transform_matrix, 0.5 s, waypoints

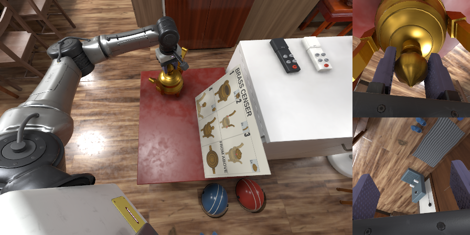R 305 -457 468, 0 0 -100, 0 -100 0, 94. L 521 385 200, 0 0 -100, -95 32 0, 39. Base. Head 44 68. Camera 201 39 742, 27 26 -93, 69 -72 0
right matrix: 1.000 0.000 0.000 0.305 0.000 -1.000 -0.001 -0.457 0.000 0.001 -1.000 0.468; gripper: 0.094
left matrix: -0.317 -0.948 0.000 0.521 -0.948 0.317 0.000 0.385 0.000 0.000 -1.000 0.200; gripper: 0.039
base: 0.000 0.000 0.000
head: 0.760 1.182

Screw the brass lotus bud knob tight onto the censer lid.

right matrix: 1.000 0.000 0.000 0.305 0.000 -1.000 0.000 -0.457 0.000 0.000 -1.000 0.468
left matrix: -0.996 -0.085 0.000 0.521 -0.085 0.996 0.000 0.385 0.000 0.000 -1.000 0.199; gripper: 0.030
